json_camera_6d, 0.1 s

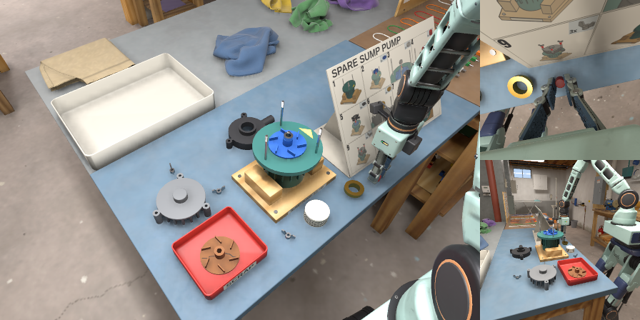R 366 36 875, 3 64 77, 77 -50 39, 19. Base. Camera 724, -3 -65 -76
{"arm": {"position": [0.366, 0.036, 0.875], "rotation": [-0.631, -0.584, 0.510, 0.775, -0.499, 0.388], "gripper": 0.019}, "base": [0.000, 0.000, 0.000]}

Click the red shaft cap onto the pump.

{"arm": {"position": [0.366, 0.032, 0.871], "rotation": [-0.628, -0.587, 0.511, 0.778, -0.497, 0.385], "gripper": 0.000}, "base": [0.000, 0.000, 0.000]}
